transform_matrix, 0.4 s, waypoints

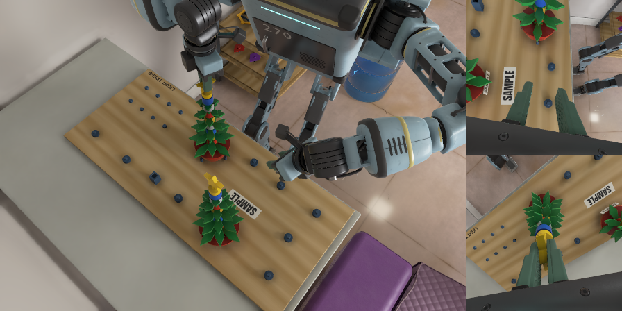R 443 -86 323, 0 0 -100, 54 84 0, 10. L 479 141 204, -18 -54 -82, -94 34 -1, 32. Base. Camera 924 277 1007, -43 -26 -86, -51 86 -1
right matrix: -0.844 0.536 -0.004 0.443 0.536 0.844 0.003 -0.086 0.005 0.000 -1.000 0.323; gripper: 0.010
left matrix: -0.284 -0.941 -0.184 0.479 -0.768 0.338 -0.544 0.141 0.574 -0.014 -0.819 0.204; gripper: 0.032
base: 0.000 0.000 0.000

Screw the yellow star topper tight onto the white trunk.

right matrix: -0.088 0.996 -0.010 0.443 0.996 0.088 0.002 -0.085 0.003 -0.010 -1.000 0.324; gripper: 0.000
